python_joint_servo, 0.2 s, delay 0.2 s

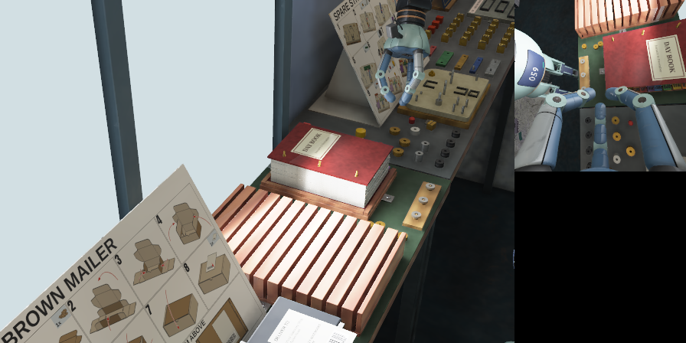R joints 21 34 94 26 79 -12, 413 -60 182, -30 55 -78, 84 -24 -49, 19, tips 0 -17 146, 15 9 146, -15 9 146. Torso joints 289. Base. Camera -257 1131 894, 55 -62 -56, -74 -67 0
arm.servo_j([0.375, 0.599, 1.635, 0.457, 1.377, -0.209])
arm.gripper.move(0.019)
arm.move_thumb(0.000, -0.017, 0.146)
arm.move_index(0.015, 0.009, 0.146)
arm.move_middle(-0.015, 0.009, 0.146)
torso.move(0.289)
base.move(0.000, 0.000, 0.000)

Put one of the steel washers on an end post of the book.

arm.servo_j([0.306, 0.454, 1.849, 0.335, 1.122, -0.348])
arm.move_thumb(0.000, -0.018, 0.146)
arm.move_index(0.015, 0.010, 0.146)
arm.move_middle(-0.015, 0.009, 0.147)
